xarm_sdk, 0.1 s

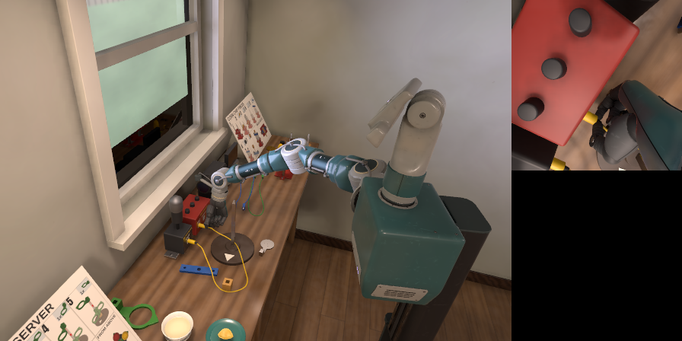R 558 -433 43, 27 72 -64, -14 -63 -76, 0, tips 15 39 107, 18 56 109, 7 44 69, -10 40 61, -21 40 55. Base. Camera 312 648 1006, 5 -85 -52, -99 -10 6
arm.set_servo_cartesian([558.5, -433.3, 43.1, -130.0, -4.1, -17.0])
arm.set_gripper_position(0)
arm.move_thumb(14.9, 39.2, 106.7)
arm.move_index(18.4, 56.4, 108.8)
arm.move_middle(6.8, 44.1, 68.8)
arm.move_ring(-9.6, 39.9, 60.8)
arm.move_little(-20.8, 40.2, 54.9)
base.move(0.0, 0.0, 0.0)

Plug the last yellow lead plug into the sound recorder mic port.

arm.set_servo_cartesian([568.4, -433.5, 44.5, -129.7, -5.0, -16.9])
arm.move_thumb(18.8, 49.8, 100.6)
arm.move_index(20.3, 45.0, 102.1)
arm.move_middle(6.8, 44.1, 65.4)
arm.move_ring(-9.6, 39.9, 58.7)
arm.move_little(-20.9, 40.5, 52.6)
